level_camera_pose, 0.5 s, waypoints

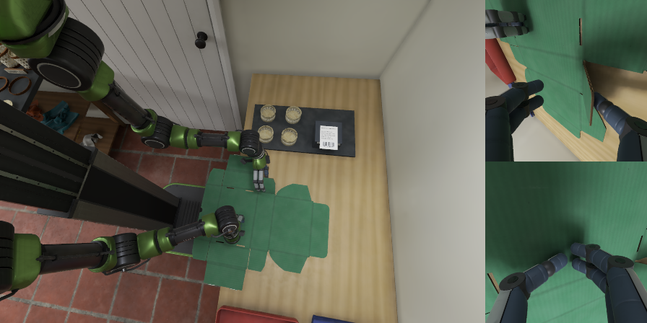R -106 1064 105, 13 94 32, 12 -34 93, 4, tips 0 -7 141, 12 14 146, -12 14 146. L 5 1008 272, 12 71 -70, 32 64 70, 60, tips 0 40 146, 12 -37 147, -12 -37 147. Base. Camera 1881, -8 93 35, 100 9 0
R473766276513594532512466593004t500500500i500500500m500500500 L501752318512571430532564570060t500500500i500500500m500500500 B500500500

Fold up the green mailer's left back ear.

R473768277513594533512466593025t500478508 L500750297505587451521547586059t500498500
